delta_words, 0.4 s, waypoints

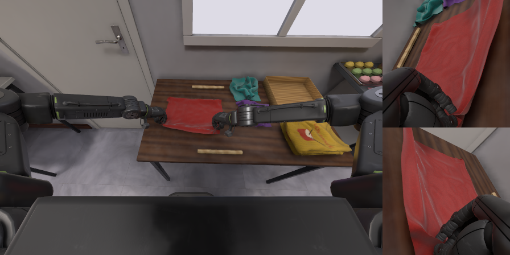R 129 545 339, 1 100 0, -65 1 76, 0, tips 13 34 103, 18 47 105, 3 45 105, -10 41 102, -23 42 92. L -152 546 371, -1 100 -1, -75 -1 -66, 0, tips 12 -36 103, 18 -48 105, 3 -46 105, -10 -42 102, -23 -44 92. Base. Head 0 58. Camera 1370, 0 85 53, 100 0 0

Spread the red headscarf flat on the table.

R up 28 away 11 tipaway 1t501511495i500493498m500498499r500500500l500500500 L up 28 away 9 tipaway 1 ccw 1t502491496i500506498m500503499r500500500l500500500 B500500500 E500500
